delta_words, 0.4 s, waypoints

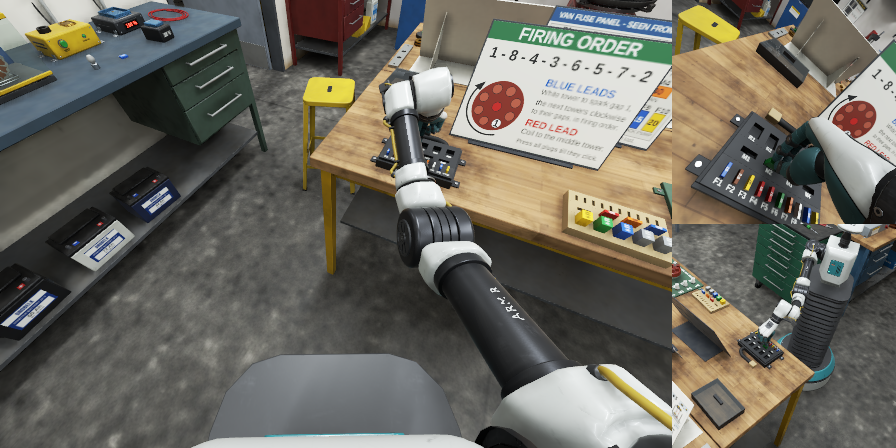R 225 460 624, 0 100 0, 44 -1 90, 0, tips 15 41 124, 24 50 125, 6 49 124, -10 40 66, -22 39 59. Base. Camera 531, 0 81 59, 100 0 0

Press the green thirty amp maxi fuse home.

R down 17 near 1 tipaway 0t501512496i499495498m499496499r500500495l501501496 B500500500
